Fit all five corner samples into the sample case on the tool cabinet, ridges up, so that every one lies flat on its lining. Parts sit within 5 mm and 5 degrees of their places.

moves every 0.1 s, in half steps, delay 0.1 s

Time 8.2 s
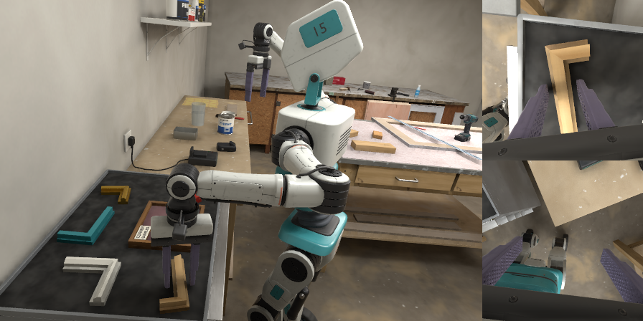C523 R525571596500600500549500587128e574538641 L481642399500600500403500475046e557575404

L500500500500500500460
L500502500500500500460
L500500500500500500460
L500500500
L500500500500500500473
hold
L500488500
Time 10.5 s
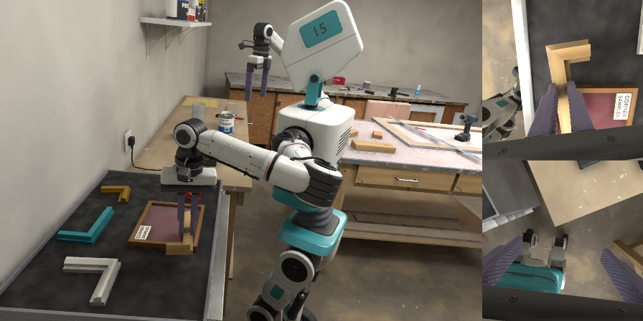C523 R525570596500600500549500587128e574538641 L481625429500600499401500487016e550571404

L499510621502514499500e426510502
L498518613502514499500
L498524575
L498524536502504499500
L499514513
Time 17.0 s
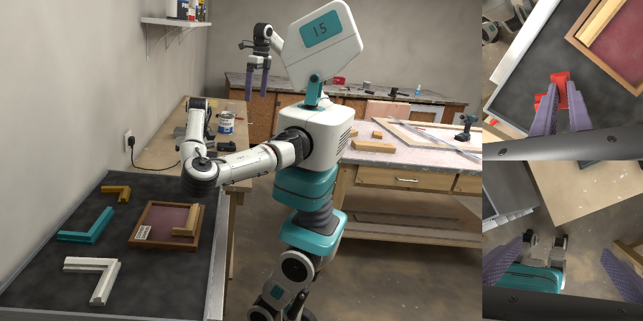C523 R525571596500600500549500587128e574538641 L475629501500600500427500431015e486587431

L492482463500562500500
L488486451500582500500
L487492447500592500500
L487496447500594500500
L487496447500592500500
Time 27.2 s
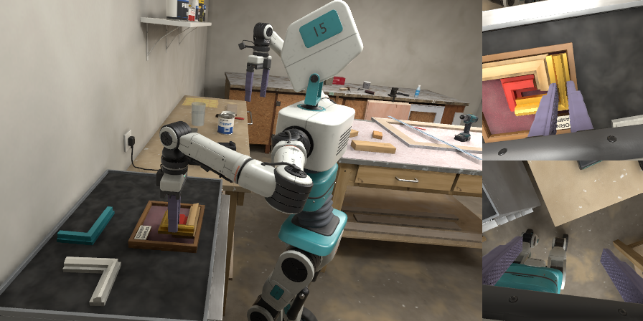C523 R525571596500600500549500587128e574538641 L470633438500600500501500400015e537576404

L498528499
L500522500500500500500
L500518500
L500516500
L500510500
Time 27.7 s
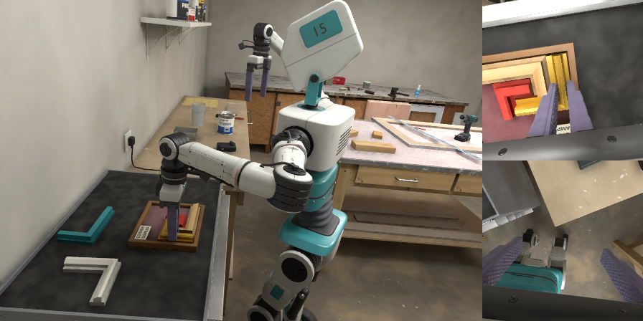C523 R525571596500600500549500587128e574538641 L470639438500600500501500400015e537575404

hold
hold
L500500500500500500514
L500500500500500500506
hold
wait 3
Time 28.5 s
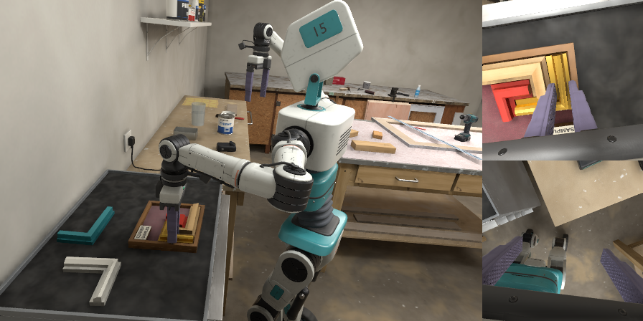C523 R525571596500600500549500587128e574538641 L470640438500600500501500400021e537575404

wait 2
L500488500
L497472497
L474450482
L450438464500498500525
L430452449500496500500e444512509
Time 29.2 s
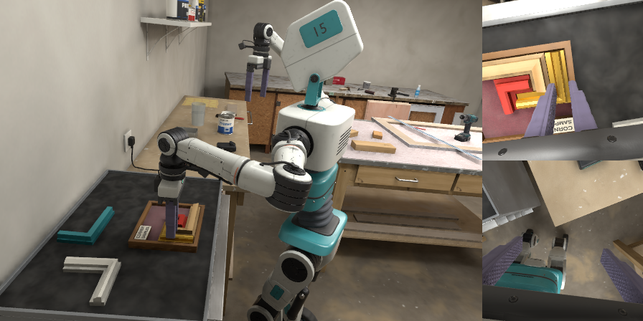C523 R525571596500600500549500587128e574538641 L466631435500600500501500400021e533575404

L416474438
L409492434498496501500
L409504434
L411516436498496501500
L416530438
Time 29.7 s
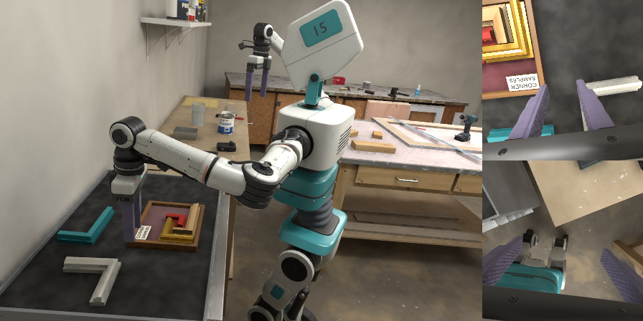C523 R525571596500600500549500587128e574538641 L443627418501600501504501400046e513578410

L439536455
L465536472497498503500
L484522486
hold
L498500499498500501500
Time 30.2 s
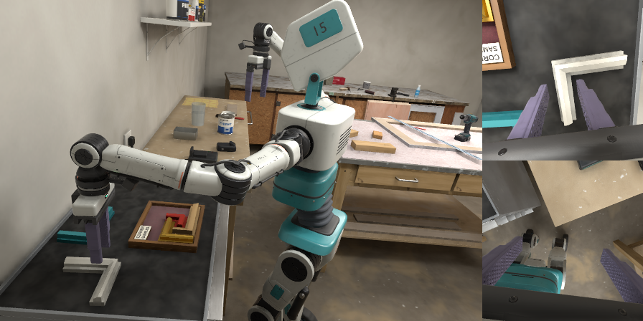C523 R525571596500600500549500587128e574538641 L431634409500600501506501400046e505580414

L499500498
hold
L500504500
L501520502
L499538504
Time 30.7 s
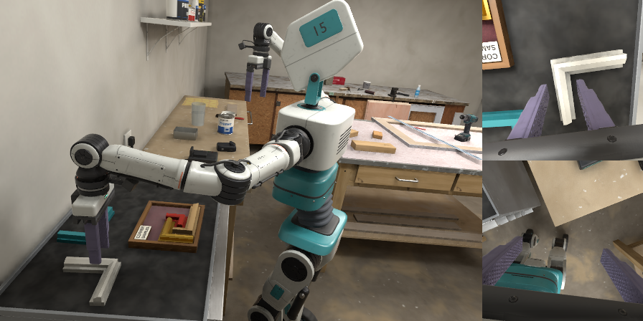C523 R525571596500600500549500587128e574538641 L431635409500600500506500400046e505580414

L499538502
L500526500
L500514500
L500504500
hold
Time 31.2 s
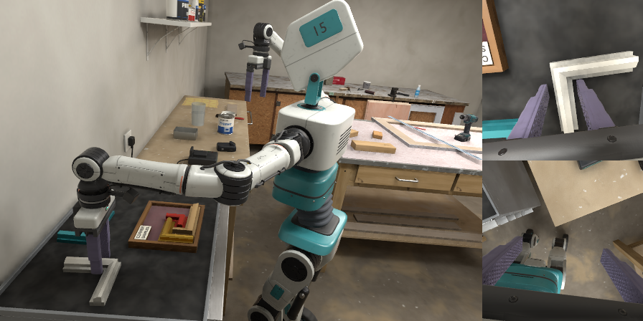C523 R525571596500600500549500587128e574538641 L431643410500600500506500400046e506580414

hold
L500500500500500500460
L500500500500500500460
L500500500500500500460
L500500500500500500460
hold
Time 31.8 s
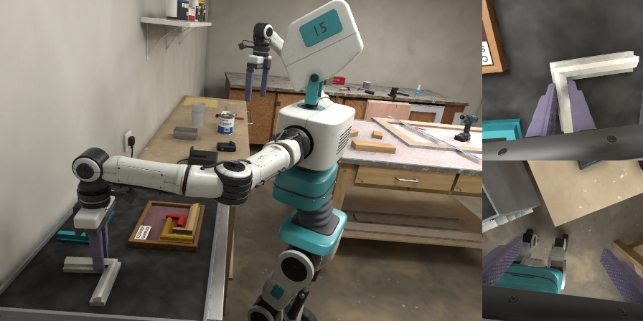C523 R525571596500600500549500587128e574538641 L431642410500600500506500400016e506580414

hold
L500488500
L500466500
L501448502
L500438500
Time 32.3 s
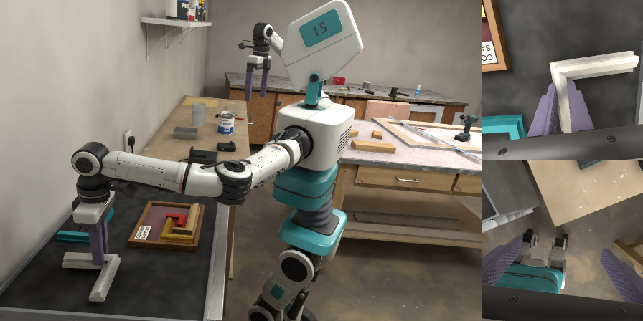C523 R525571596500600500549500587128e574538641 L431636410500600500506500400016e505580414

L500452500
L500478500
hold
hold
L506490521500486500500
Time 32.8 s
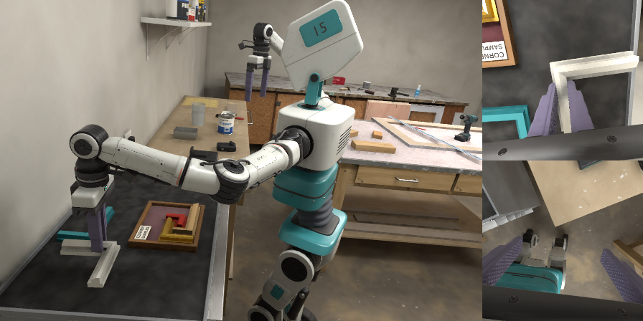C523 R525571596500600500549500587128e574538641 L431629410500600500506500400016e504580415

L511482547500468500500
L520482578500446500500
L529486604500426500500
L532492616500418500500
L531498618501418498500
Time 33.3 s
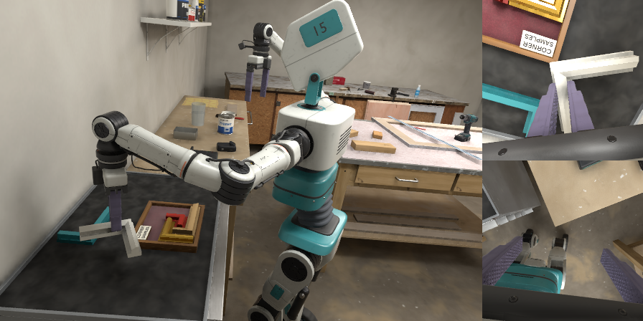C523 R525571596500600500549500587128e574538641 L437625432499600499558500419016e507579413

L531500616503418497500
L531502618504416499500
L532508620502416499500
L532516620502416499500
L523522591502436499500
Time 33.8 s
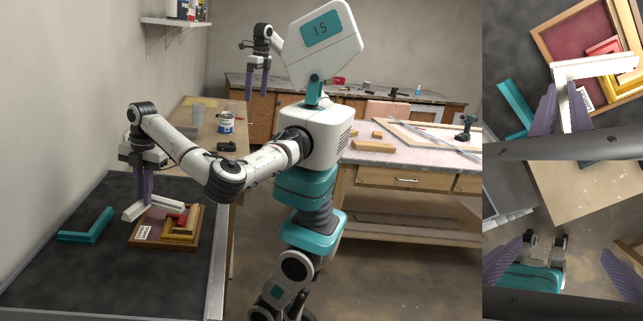C523 R525571596500600500549500587128e574538641 L445627462499600499597500477016e502581416

L511526547501466498500
L505520517501486498500
hold
hold
L500518500
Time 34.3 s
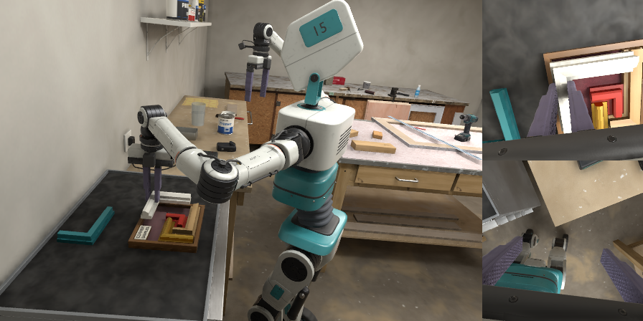C523 R525571596500600500549500587128e574538641 L447631471500600500600500501016e498583419

L500534500
L500532500
L500522500
L500518500
L500516500
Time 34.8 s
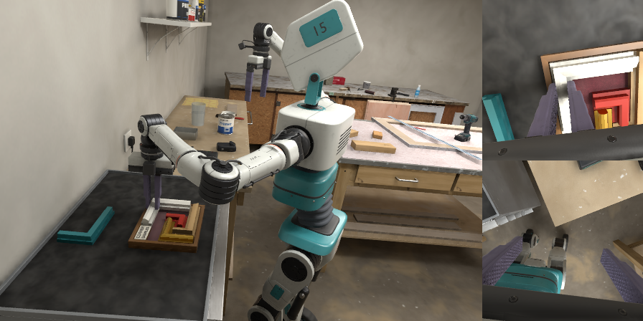C523 R525571596500600500549500587128e574538641 L447639471500600500600500501016e499583419

L500510500
hold
hold
L500504500500500500514
L500504500500500500509
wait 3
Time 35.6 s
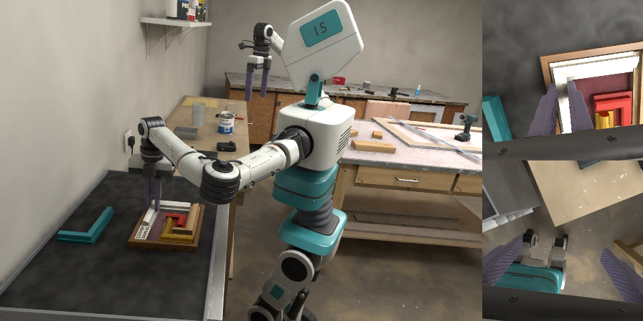C523 R525571596500600500549500587128e574538641 L447640471500600500600500501025e499583418

hold
hold
hold
L498486501
L493468496
L469446480
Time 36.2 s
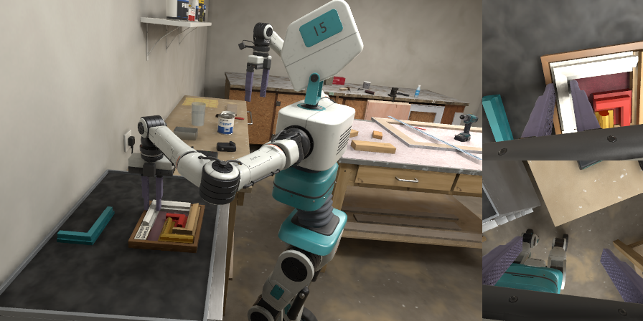C523 R525571596500600500549500587128e574538641 L446636471500600500600500501025e499583419

L443434460500502500520
L418452444
Re499500498 L404480433e464498533
L399508431
L404524433499502502500
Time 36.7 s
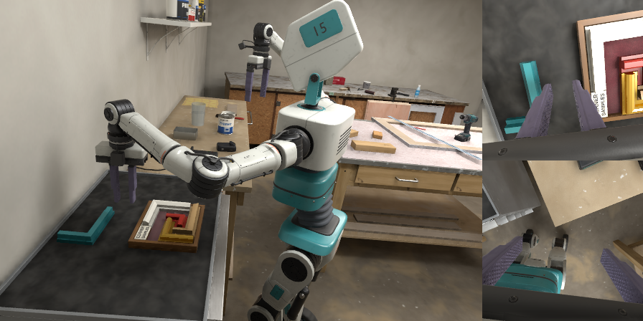C523 R525571596500600500549500587128e574538641 L424627456501600501600499500045e489583427

L430538451
L458540470
L481526485
hold
L498500499
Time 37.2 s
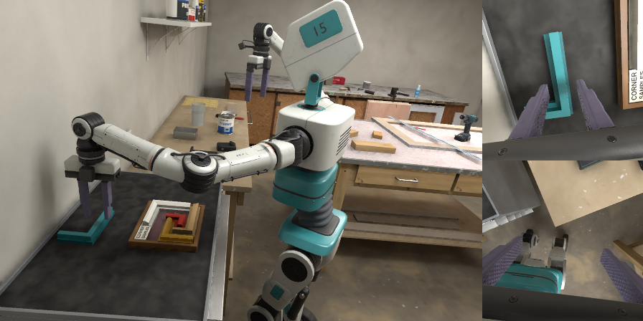C523 R525571596500600500549500587128e574538641 L414634448500600500600500499045e485585432

hold
L498504501
L498522501
L498538501
L498538501
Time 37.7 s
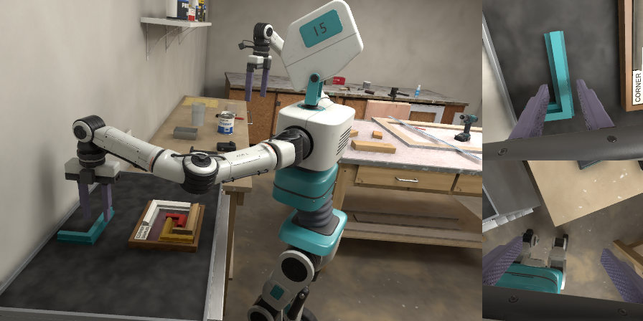C523 R525571596500600500549500587128e574538641 L414639448500600500600500499045e486586432

L500528500
L500514500
hold
hold
L501500502500500500460
L501500502500500500460
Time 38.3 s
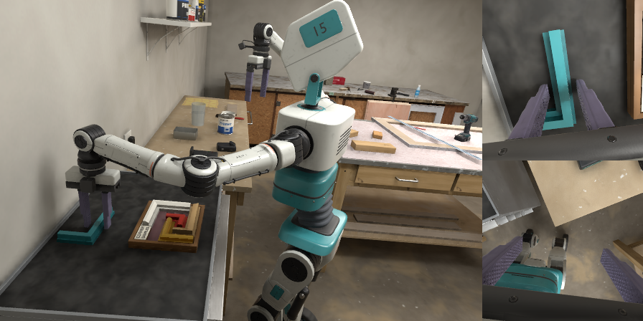C523 R525571596500600500549500587128e574538641 L413642448500600500600500499045e486587431

L500500500500500500460
hold
L500500500500500500460
hold
L500496500
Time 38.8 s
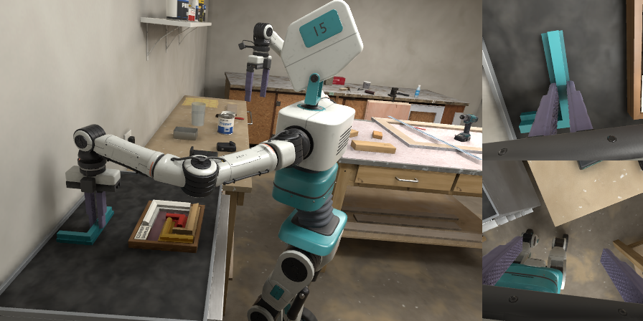C523 R525571596500600500549500587128e574538641 L414642448500600500600500499014e486587431

L500478500
L500456500
L500442500
L500440500
L500462500
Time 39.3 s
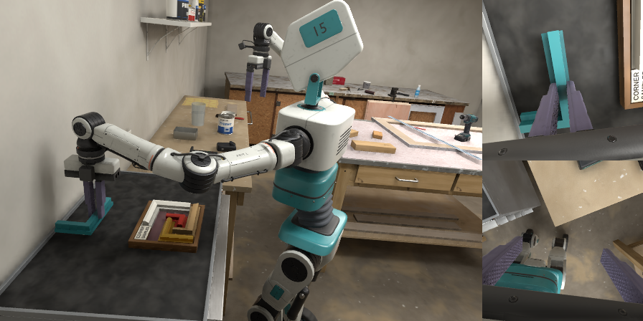C523 R525571596500600500549500587128e574538641 L414632448500600500600500499014e485585432

hold
hold
hold
L509492502500518500500
L519484503500540500500
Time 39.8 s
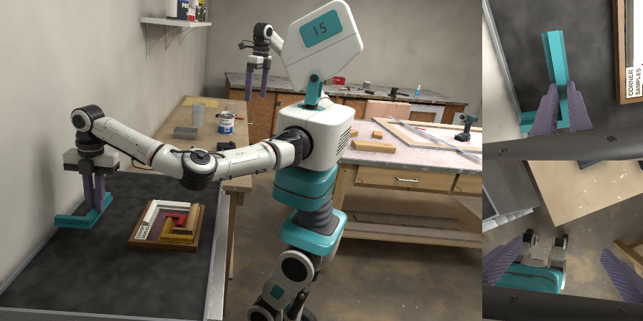C523 R525571596500600500549500587128e574538641 L414629448500600500600500494014e484583433

L531482506500564500500
L540486508500584500500
L542492509502592499500
L542496509501592498500
L544498508499592498500
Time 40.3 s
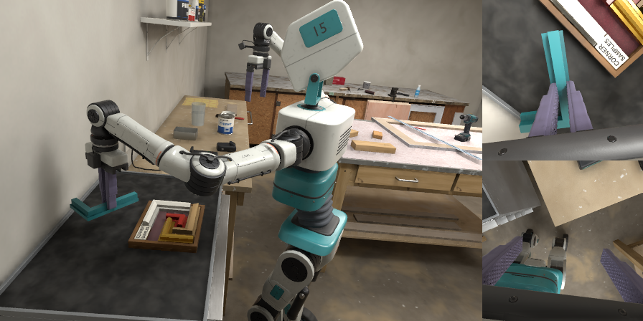C523 R525571596500600500549500587128e574538641 L424626450500600500567500426014e491583426

L544498508500594500500
L544496508502594499500
L542498509501594498500
L541500507499594498500
L541502507500592500500
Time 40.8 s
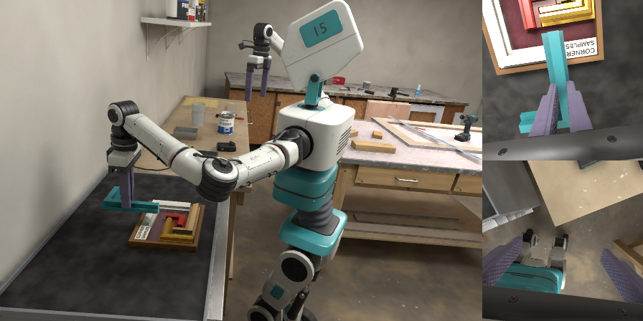C523 R525571596500600500549500587128e574538641 L436625453500600499483499402014e499582419

L544502508502592499500
L544500508501594498500
L542502509499594498500
L542504509500594500500
L544510508502594499500e530498481
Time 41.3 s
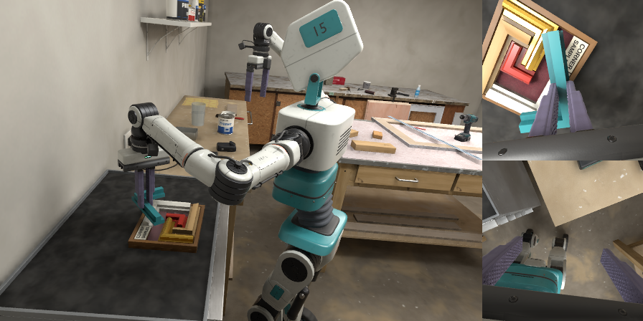C523 R525571596500600500549500587128e574538641 L448626455499600499412499453014e507579413

L541516507501588498500e526500482
L526520505500560500500e521500488
L513522503500530500500
L506514500
L502504499501502498500
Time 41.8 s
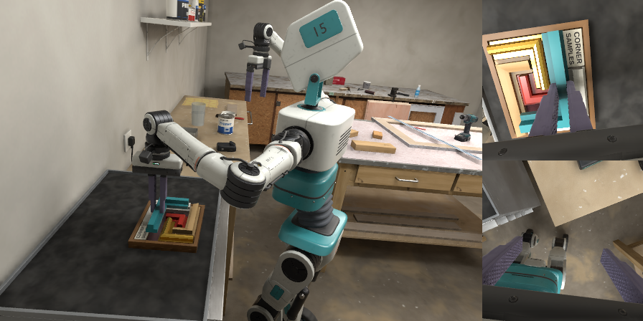C523 R525571596500600500549500587128e574538641 L455631456500600500400500499014e513579410

hold
L500500500500500500500
L500502500
L498516501
L501530502
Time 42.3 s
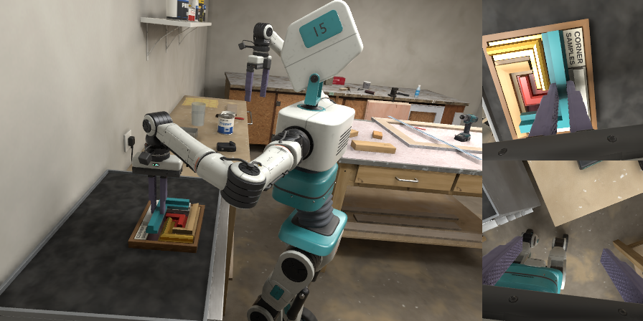C523 R525571596500600500549500587128e574538641 L455632456500600500400500499014e513579410

L501528502
L500520500
L500518500
L500518500
L500510500
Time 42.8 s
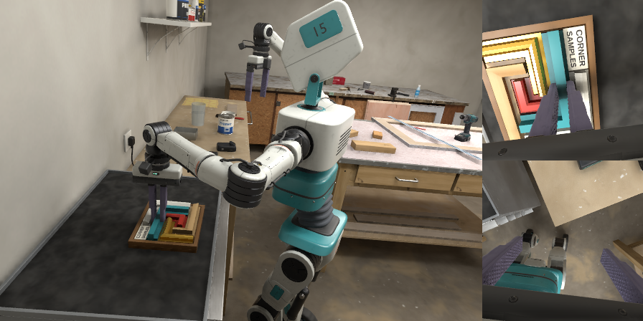C523 R525571596500600500549500587128e574538641 L455639457500600500400500499014e513579410

hold
hold
L500502500500500500515
L500502500500500500504
hold
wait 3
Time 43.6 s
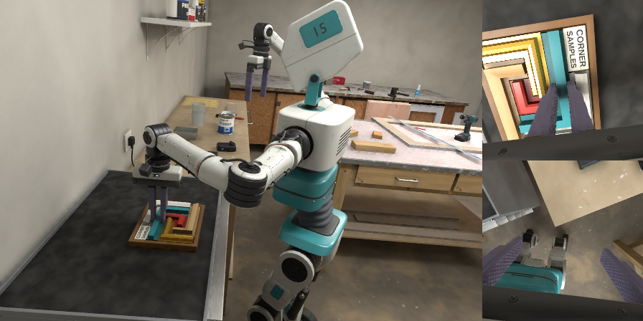C523 R525571596500600500549500587128e574538641 L455640457500600500400500499018e514579410

hold
L500478500
L500452500
L500426500
L500416500500500500540
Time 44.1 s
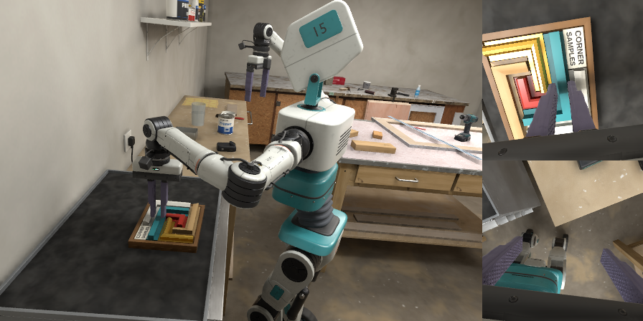C523 R525571596500600500549500587128e574538641 L455632456500600500400500499018e513579410

L500440500500500500540
L500472500499500498540
L500486500499500498540
L498486501500500500526
L500486500
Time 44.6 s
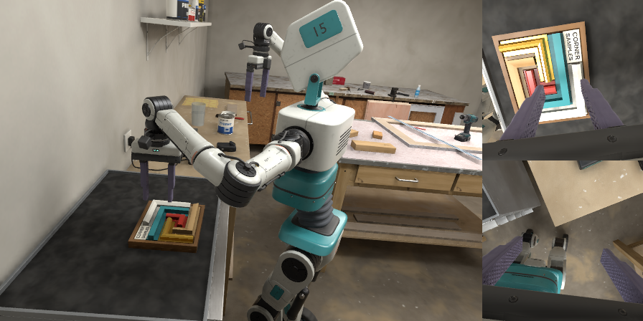C523 R525571596500600500549500587128e574538641 L455620456500600500400500499058e509579412

L500488500
L500488500
L500488500
L500488500
L500488500
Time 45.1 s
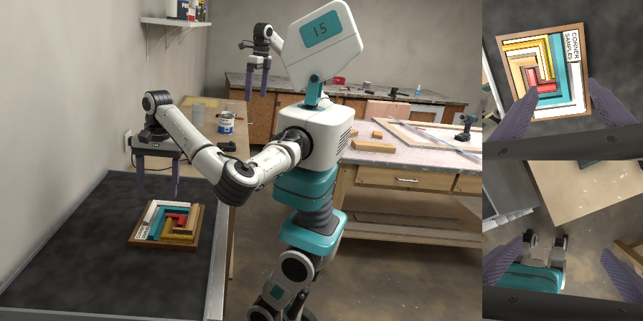C523 R525571596500600500549500587128e574538641 L455616456500600500400500499080e508579413

L500486500
L499486498
L499488498e499494502
L500488500e497494503
Re500500500 L500486500e500482500
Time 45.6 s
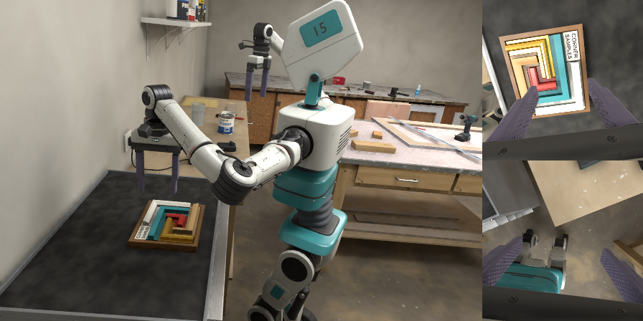C523 R525570596500600500549500587128e574537641 L455613456500600500400500499080e507579413

Re499502498 L500482500e504476499
L500474500e505468503
L499466502e501464504
L499462504e501462504
L500470506e499470504
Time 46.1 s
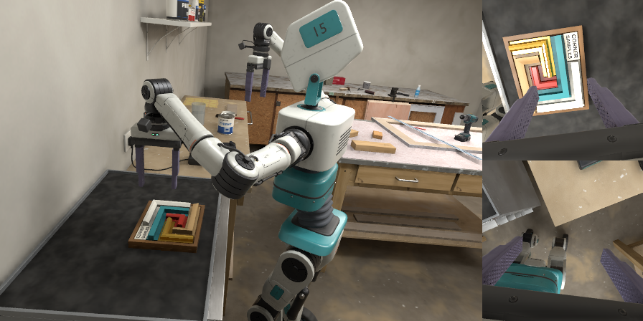C523 R525570596500600500549500587128e574538641 L455607456500600500400500499080e508573414

Le499488502
hold
hold
hold
hold
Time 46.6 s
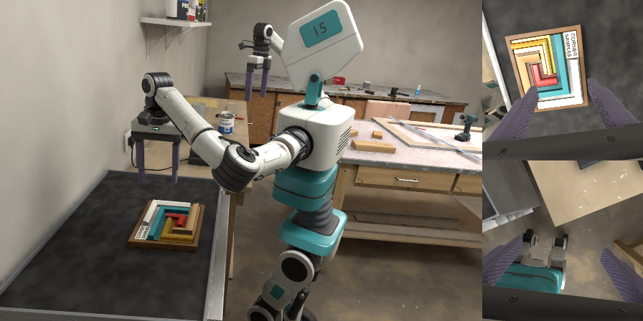C523 R525571596500600500549500587128e574538641 L455606456500600500400500499080e508571414

hold
hold
hold
hold
hold
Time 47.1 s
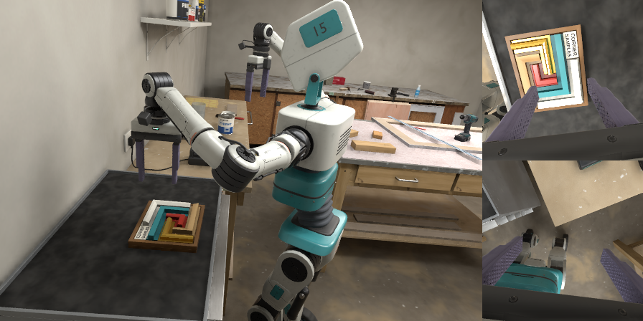C523 R525571596500600500549500587128e574538641 L455606456500600500400500499080e508571414

done
